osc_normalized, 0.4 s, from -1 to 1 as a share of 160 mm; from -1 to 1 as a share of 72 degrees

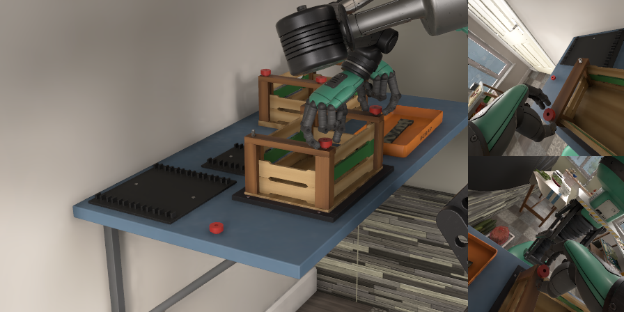R 351 -129 158, -1 0 -100, -100 -2 1, 36, tips 15 21 124, 24 72 125, 7 72 125, -10 40 66, -21 39 60. L 354 121 160, 0 0 -100, -52 -86 0, 36, tips 15 -21 124, 24 -72 126, 6 -73 125, -10 -40 66, -22 -39 59. Base. Camera -284 1435 667, 51 -79 -35, -84 -54 -3

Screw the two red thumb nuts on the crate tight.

[0.009, 0.004, -0.002, 0.000, 0.000, 0.000, 0.56, 0.002, 0.032, 0.000, 0.000, -0.034, 0.000, 0.000, -0.022, 0.000, 0.000, 0.000, 0.000, 0.000, 0.000, 0.000, 0.008, -0.001, -0.016, 0.000, 0.000, 0.000, 0.55, 0.000, -0.031, -0.006, 0.000, 0.023, -0.006, 0.000, 0.022, -0.006, 0.000, 0.000, 0.000, 0.000, 0.000, 0.000, 0.000, 0.000, 0.000]
